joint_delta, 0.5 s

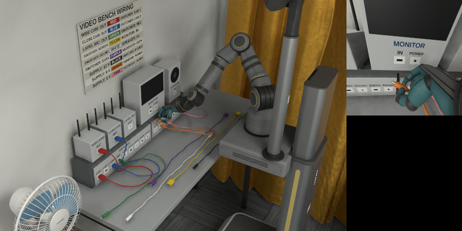R joints 41 47 58 130 31 -38 -8, 500 147 118, 27 56 -79, 90 -43 0, 2, tips 14 28 91, 16 47 92, 5 38 53. Torso joints 590. Base. Camera -453 1535 1174, 46 -72 -52, -84 -54 0

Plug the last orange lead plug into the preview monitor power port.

R392479506479730296566498t502513494i502489493m500500500
